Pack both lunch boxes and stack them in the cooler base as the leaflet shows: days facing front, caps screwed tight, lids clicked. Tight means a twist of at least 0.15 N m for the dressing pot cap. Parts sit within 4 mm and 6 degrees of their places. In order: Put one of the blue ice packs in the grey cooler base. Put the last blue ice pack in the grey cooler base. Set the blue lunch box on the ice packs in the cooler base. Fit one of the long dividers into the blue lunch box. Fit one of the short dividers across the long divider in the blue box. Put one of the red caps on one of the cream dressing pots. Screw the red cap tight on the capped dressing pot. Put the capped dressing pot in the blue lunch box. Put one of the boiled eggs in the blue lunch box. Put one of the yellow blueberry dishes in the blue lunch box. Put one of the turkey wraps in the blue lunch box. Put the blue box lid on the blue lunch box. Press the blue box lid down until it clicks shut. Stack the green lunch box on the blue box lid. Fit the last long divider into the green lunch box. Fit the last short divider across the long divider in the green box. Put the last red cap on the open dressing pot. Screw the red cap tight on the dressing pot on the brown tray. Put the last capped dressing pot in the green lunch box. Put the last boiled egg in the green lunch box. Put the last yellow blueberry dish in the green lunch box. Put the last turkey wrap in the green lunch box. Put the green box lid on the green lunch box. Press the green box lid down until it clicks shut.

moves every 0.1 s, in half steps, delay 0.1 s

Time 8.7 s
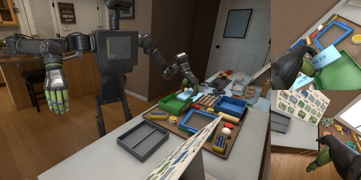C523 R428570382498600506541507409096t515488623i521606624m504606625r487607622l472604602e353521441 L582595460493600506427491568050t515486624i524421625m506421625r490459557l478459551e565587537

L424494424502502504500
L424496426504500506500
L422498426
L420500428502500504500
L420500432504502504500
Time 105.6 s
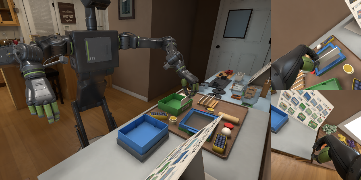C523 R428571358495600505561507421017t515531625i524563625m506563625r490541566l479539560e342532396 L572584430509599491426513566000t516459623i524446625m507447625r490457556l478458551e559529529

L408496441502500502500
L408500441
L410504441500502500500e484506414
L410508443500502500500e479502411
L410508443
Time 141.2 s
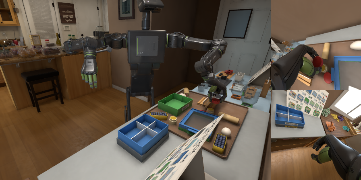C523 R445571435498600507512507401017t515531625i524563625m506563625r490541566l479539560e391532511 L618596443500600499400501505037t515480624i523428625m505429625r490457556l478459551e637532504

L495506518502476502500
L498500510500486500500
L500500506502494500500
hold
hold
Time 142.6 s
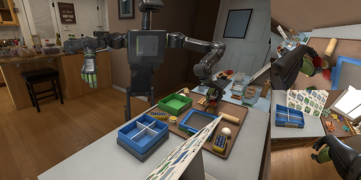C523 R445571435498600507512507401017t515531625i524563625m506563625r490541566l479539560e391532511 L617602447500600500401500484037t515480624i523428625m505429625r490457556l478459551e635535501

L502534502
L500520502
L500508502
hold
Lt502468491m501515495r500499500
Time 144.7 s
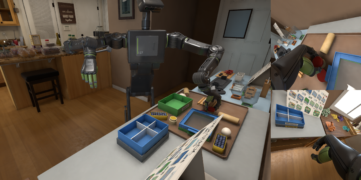C523 R445571435499600507512507401017t515531625i524563625m506563625r490541566l479539560e391532511 L617613446499600499401499484037t515481624i524428625m507428625r490457556l478459551e634540501

L502508502
L502518502500506500500
L502520504500536500500t504468490m499515495
L502516504502572500500
L502516502502588502500
L502516502502592502500
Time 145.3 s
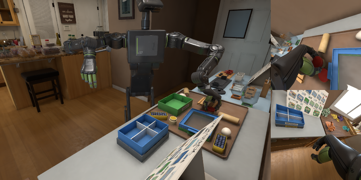C523 R444571435499600507512507401017t515531625i524563625m506563625r490541566l479539560e391532511 L617614446500600499401500511037t516481624i523428625m506429625r490457556l478459551e637539505

L502516504502594502500
L500516504502594502500
L500516504502594500500
L502516506502594500500
L502518506502594502500
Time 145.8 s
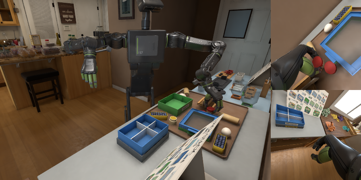C523 R444571435499600507512507401017t515531625i524563625m506563625r490541566l479539560e391532511 L617614446500600500444500583037t516481624i523429625m506430624r490457556l478459551e647535521

L502518508502594502500
L500518508502588506500
L508516502504568510500
L520520499510544514500
L510522506521540521500
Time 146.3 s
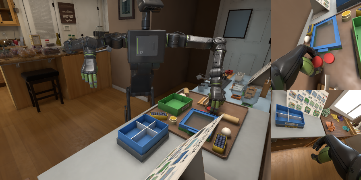C523 R445571435499600507512507401017t515531625i524563625m506563625r490541566l479539560e391532511 L617614446497600502521499598037t517481624i523429625m506430624r490457556l478459551e650529529

L482512515523560529500
L477512519509602518500
L492516512484638500500
L506520504464660491500
L508520502470646495500
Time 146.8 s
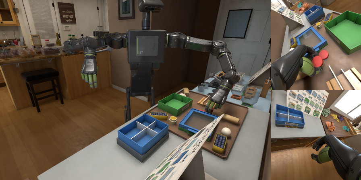C523 R445571435498600507512507401017t515531625i524563625m506563625r490541566l479539560e391532511 L616615447494599513580497560037t518481624i524428625m506430624r490457556l478459551e646536520

L506518502486618500500
L506516502498596500500
L506514502500560498500
L506514502502522498500
hold
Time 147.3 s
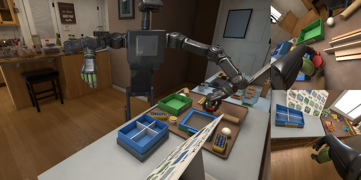C523 R444571435499600507512507401017t515531625i524563625m506563625r490541566l479539560e391532511 L616615446500600500594500466036t519480624i524427625m506430624r490457556l478459551e635542503

hold
L506498502t499475493i499514497m500511496
L506484502t500490498i500505499m500504499e506484502
L502484502t501501500i500499500m500499500
L500486502t501503500i499497500m500497500
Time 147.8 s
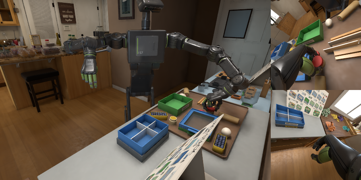C523 R445571434498600507512507401017t515531625i524563625m506563625r490541566l479539560e391532511 L617614446501600501593499464037t518481624i524427625m506429624r490457556l478459551e635541502

L500478504t501504500i499495500m500496500
L500464504t498509500i500489500m500489500r500500503l500501501
L500474502t497507500i500493500r500502506l501502505
Lt497504500r500501504l501501504
L500498500t498500500r500502505l501501503
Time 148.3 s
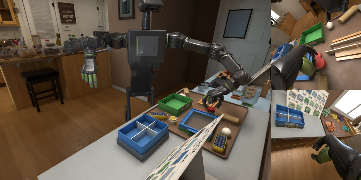C523 R445571435498600507512507401017t515531625i524563625m506563625r490541566l479539560e391532511 L617608447501600500593499464056t517489624i524417625m506419625r490457559l478460552e636538504

L500498502m500500501r500502503l500500502
L500498502500494500500t499492500i500506500m500505501r500501505l500501505
L500498502498460500500t499487500i500512500m500512500
L500498502498424500500i500512500m500512500r500500502
L502498504500406500500t500496500i500502500m500502500l501500500e548486575
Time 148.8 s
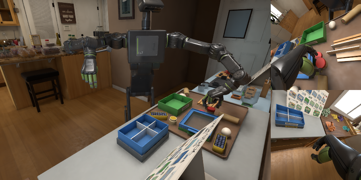C523 R445571434498600507512507401017t515531625i524563625m506563625r490541566l479539560e391532511 L617608446501600500597499476046t515483624i523423625m506422626r490460566l478461559e638538507

L502498504500402500500t501487497i500506499m500506498r500500498l501499498
L502498502498402500500t500499500i500502500m500502500r500500499l501500500
L500498500498406500500t501490498i499508499m500508498r500500498l500500499e528478567
L500498502498420500500t500504501i500499500m500499501r500500501l500500501e519470545
L500498502498434500500i500499500m500499501
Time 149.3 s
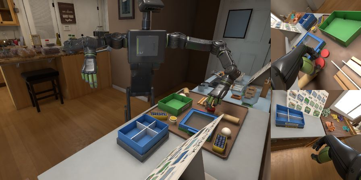C523 R445571435498600507512507401017t515531625i524563625m506563625r490541566l479539560e391532511 L618609447501600502579498561026t515473623i523432625m506432625r490460565l479461559e649533526

L500498502498442500500
L498498502500446500500
L498498502500448500500
L498498502500448500500
L500498502500448500500e500498500
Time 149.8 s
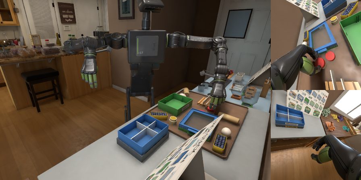C523 R445571435498600507512507401017t515531625i524563625m506563625r490541566l479539560e391532511 L617609447500600502535498594030t515475624i523431625m506430626r490460566l479461559e651528532

L500498502500442500500
L500498500498436500500
L500498500498430498500
L500498500500418498500
L500498500500408500500e480516443
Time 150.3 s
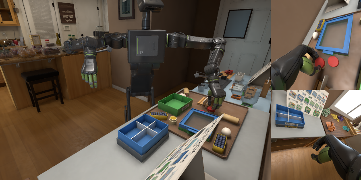C523 R445571435498600507512507401017t515531625i524563625m506563625r490541566l479539560e391532511 L617609447499600501479499598030t515475624i523431625m506431626r490460566l479461559e650531530

L500498500498404500500
L500498500500404498500e464514423
L500500502502402498500
L500498502502402498500
L498498502502402500500
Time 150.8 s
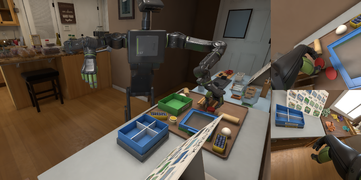C523 R445571434498600507512507401017t515531625i524563625m506563625r490541566l479539560e391532511 L618609446499600499411499545030t515475624i523431625m506431626r490460566l479461559e643535513

L498498502502410500500e456516443
L498500504502444500500
hold
hold
L502498504500500500500
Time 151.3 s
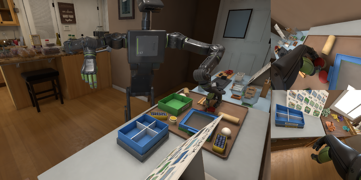C523 R445571434498600507512507401017t515531625i524563625m506563625r490541566l479539560e391532511 L617609446499600499401499485030t515475624i523431625m506431626r490460566l479461559e635539502

hold
L500500502
L502508504
L504516506500504500500
L506518506500518500500
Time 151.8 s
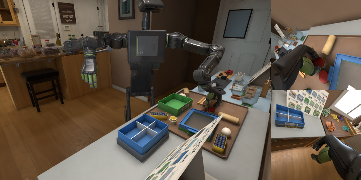C523 R445571434498600507512507401017t515531625i524563625m506563625r490541566l479539560e391532511 L617610447499600499401499485030t515475624i523431625m506431626r490460566l479461559e635539502

L502518504500534500500
L500520504500548502500
L500526502502560502500m501497502
L500530502502574502500t499500501m501496503
L500532504502586502500t500498500m501498502
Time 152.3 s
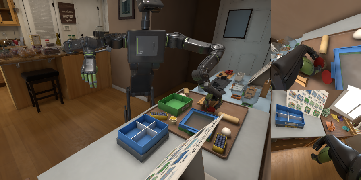C523 R444571435499600507512507401017t515531625i524563625m506563625r490541566l479539560e391532511 L618611447500600499402500519029t515476624i523431625m506433623r490460566l479461559e639538507

L502534506502592502500t501493499i500502500m500500501r500500498l500500498
L502536506504594502500t502489498i500504499m500502501r500500497
L502538506504594502500t502488498i500505499m500503501l501500497
L502538508504594502500t502487498r500500497
L502538510504594500500r500500497l501499498
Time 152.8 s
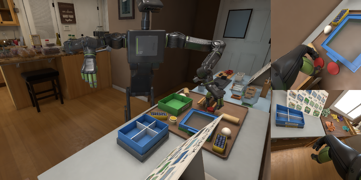C523 R444571435499600506512507401017t515531625i524563625m506563625r490541566l479539560e391532511 L618611446499600500449500586028t514476624i523432625m506433623r490460564l479461557e648534524

L504540510504594500500t502488498r500500497l500500498
L502538508504582508500t502490498m500500501r500500497l500500498
L514538502506558514500t502491499i500502500l500500498
L520544505516542516500t502493499i500501500m501499502r500499497l500499498
L502540514523546525500t501493499m500497502l500499498
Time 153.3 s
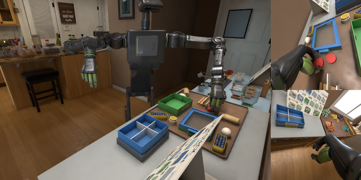C523 R444571435499600506512506401017t515531625i524563625m506563625r490541566l479539560e391532511 L617611446495600502522499597026t514475624i523433624m506436622r490460559l479460554e651529530

L483534520519576525500t499494499m500496503
L487538522502616508500r499498499l500499499
L497542518478648493500t501493499
L506544512468654491500
L508544508478632497500t499492499m500496504
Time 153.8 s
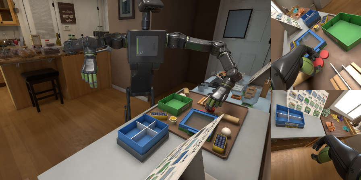C523 R445571435499600506512507401017t515531625i524563625m506563625r490541566l479539560e391532511 L617611447497599509586498551025t517475623i524432625m506438620r490458557l478459552e646536520

L508542504494606502500i499504500m500497503r500500499
L506540502502584500500
L506540502504548500500i499504500
Lt499494500r500499499l500500499
L506540504502504498500t499495500i499504500m500497502
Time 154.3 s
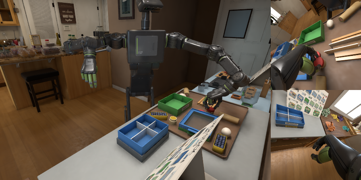C523 R444571435499600506512507401017t515531625i524563625m506563625r490541566l479539560e391533511 L617611447500600499594499465025t517473623i524430625m506436622r490457556l478459551e636541504

Lt498496500i500503500
Lr500500501l501500501
L504532504t499497500m500497502l500500501e496504496
L504508504t499500501i499502500m500496503r500501502l500500503
L504486502t499503501i499499500m500494503r500503504l500501503
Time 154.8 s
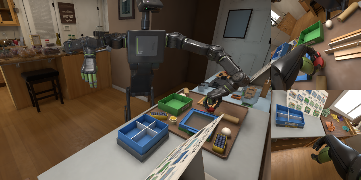C523 R444571435499600506512507401017t515531625i524563625m506563625r490541566l479539560e391533511 L617611447501600499593499464025t516473623i524430625m506436622r490457557l478459551e636540503

L504476502t499505501i500498500m500493503r500502505l501501504
L500474502
L500482506t500503500r500500502
Lr500500502l500500502
Lr500500502
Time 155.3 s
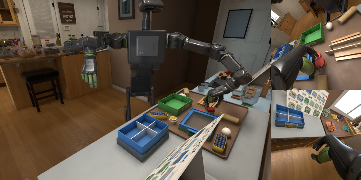C523 R445571434498600507512507401017t515531625i524563625m506563625r490541566l479539560e391532511 L618607447501600500593499464033t515477624i524429625m506429626r490459562l478460556e637538505

Lr500500502l500500502
Lr500500502
Lt500498500i500502500m500502499r500500502l501501502
L500500502500470500500t500496500m500503499
L500500502500426500500t500499500i500501500m500502500e538492557
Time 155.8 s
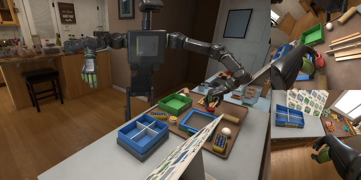C523 R445571434498600507512507401017t515531625i524563625m506563625r490541566l479539560e391532511 L618607447501600500593499464034t515477624i524429625m506429625r490459565l478460559e637538505

L500500502500402500500i500501500
L500500502498396500500t500501500
L500500502498402500500
L500498500498410500500e526476563
L498500500498418500500
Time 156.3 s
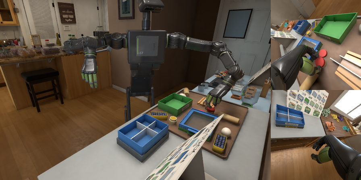C523 R445571435498600507512507401017t515531625i524563625m506563625r490541566l479539560e391532511 L618608447501600501590498544030t515476624i524431625m506431625r490459566l479461559e648535524

L498498500498432500500
L498500502498442500500e507482520
L500498502500446500500
L498498502500448500500
L498500502500446500500e502506510
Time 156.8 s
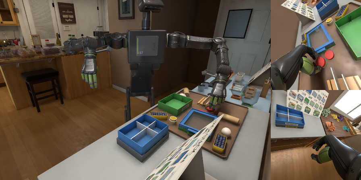C523 R445571434498600507512507401017t515531625i524563625m506563625r490541566l479539560e391532511 L618608447500600502546498589030t515476624i524431625m506431625r490459566l479461559e651529532

L498500502500444500500
L500500500498444500500e500526508
L498500500498436500500e496538500
L500500502500420500500e490540484
L498498498500408498500
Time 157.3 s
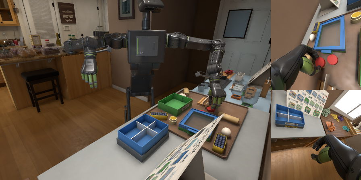C523 R445571435498600507512507401017t515531625i524563625m506563625r490541566l479539560e391532511 L617609447499600501493498600030t515476624i524431625m506431625r490459566l479461559e651534534

L498500498500400498500
L498500498500396498500
L498500500500396498500
L498500502500412498500e460524431
L498500504502452498500
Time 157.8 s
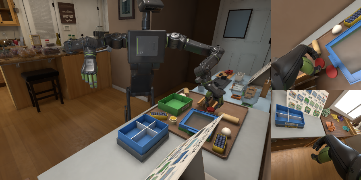C523 R445571434498600507512507401017t515531625i524563625m506563625r490541566l479539560e391532511 L617609446498600500416499554030t515476624i524431625m506431625r490459566l479461559e644545519

hold
hold
hold
L502502502
L504512504
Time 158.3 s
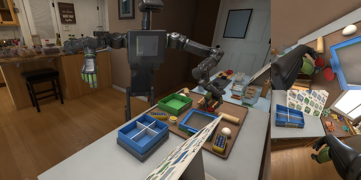C523 R445571435498600507512507401017t515531625i524563625m506563625r490541566l479539560e391532511 L617609447499600500406499535030t515476624i524431625m506431625r490459566l479461559e641546514

L506518506500506500500
L504516504500522500500
L500520506500540502500m501498501
L500524506502552502500m501497502
L500530506502564502500m501496502
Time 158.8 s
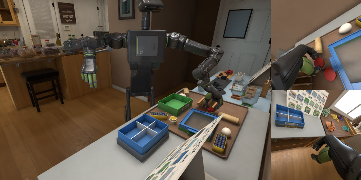C523 R444571435499600507512507401017t515531625i524563625m506563625r490541566l479539560e391532511 L618611447500600499413500549029t515476624i524431625m506433623r490459566l479461559e643545518

L500534506502578502500m501496503
L500536508504590502500t500498500i500501500m500497502
L502538508504594502500t501494500i499503500m500499502r500500499l500500499
L502540510504594502500t501493499m500500501r500500497l500500497
L502540510504592502500m500500502
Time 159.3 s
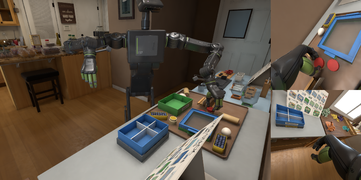C523 R444571435499600506512507401017t515531625i524563625m506563625r490541566l479539560e391532511 L617611446500600500469500595029t515477624i524431625m506433623r490459566l479461559e649539531

L502540510504582506500r500500497
L504540510504572504500i500503499r500500497l500499498
L506542510502570498500r500499498
L506542510500568496500
L506542510502566500500
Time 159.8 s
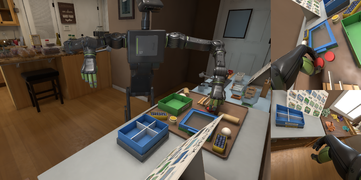C523 R444571435499600506512507401017t515531625i524563625m506563625r490541566l479539560e391532511 L617611446500600501542500591029t516477623i523432625m506434622r490459561l478460555e650535532

L506542508504562502500
L506542508504562500500
L506542508502562500500
L506542508502562502500
L506542508504562500500
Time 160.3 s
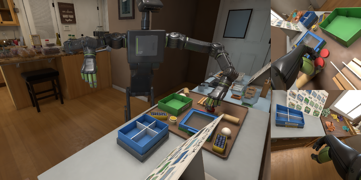C523 R444571435499600506512506401017t515531625i524563625m506563625r490541566l479539560e391532511 L617611446501600499585499553029t518476623i524431625m506434622r490459561l478460555e648540525

L504542508504562500500
L504542508504564500500t497493500r500500499l500500499
L504540508504560500500t496495500
L504540508504546500500t495494500
L504502496500480500500t494493499i500505499m501498502
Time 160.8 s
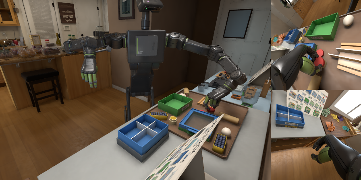C523 R444571435499600506512507401017t515531625i524563625m506563625r490541566l479539560e391532511 L617612446501600499600499500027t522474623i523430625m505435622r490459560l478460554e641544513

hold
Lt497491498i499505499m500501500r500499498l501500499
Lt499492498i499505499m500503499l500499498
Lt499491498i499506499
L498500502t500495499i500505499m500501500
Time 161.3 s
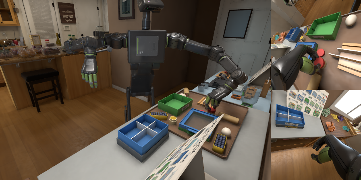C523 R445571435498600507512507401017t515531625i524563625m506563625r490541566l479539560e391532511 L618611446501600499600499509019t516468622i523433625m506435623r490458558l479459553e642543515

L502488502t500504501i500499500m500497501r500500502l500500502
L504470504t499513503i501493501m500493502r500502507l501503504
L502454504t499514503i501491502m500492502l501502506
L498460502m500495501
L498480500r500500502
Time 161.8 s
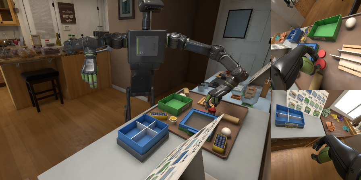C523 R445571434498600507512507401017t515531625i524563625m506563625r490541566l479539560e391532511 L618606446501600499600499509028t515474624i524431625m506431625r490460564l479461557e644541517

Ll500500502
L500498502l500500501
hold
L500498502
Lt500501500i499498500
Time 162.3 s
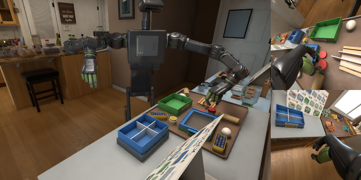C523 R445571434498600507512507401017t515531625i524563625m506563625r490541566l479539560e391532511 L618604446501600499600499509034t515478624i524428626m506429625r490460566l479461560e644541517

Lt500508501i498490501m499508496
Lt500520501i496479501m499524477
Lt500527500i495472499m500525462
Lt500526498i494480498m501515462
Li495488497m501505477
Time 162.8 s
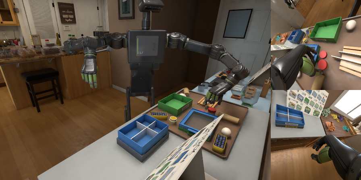C523 R445571435498600507512507401017t515531625i524563625m506563625r490541566l479539560e391532511 L618604446501600499600499509052t515496626i520407627m505452602r490460566l479461560e644541517

Li497495498m500503490
Lm500501494
Lm500500495
hold
hold
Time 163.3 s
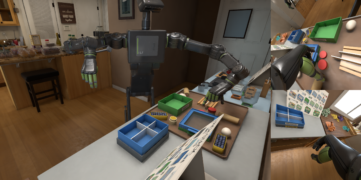C523 R445571435498600507512507401017t515531625i524563625m506563625r490541566l479539560e391532511 L618604446501600499600499509071t515512623i515396624m506457576r490460566l479461560e644541517

hold
hold
L500498502500486500500t500490501i499506501e506492508
L500498502500472500500t500484501i500512501
L502498502500458500500t500485501i500512501
L502498502500448500500t500489500i500508499
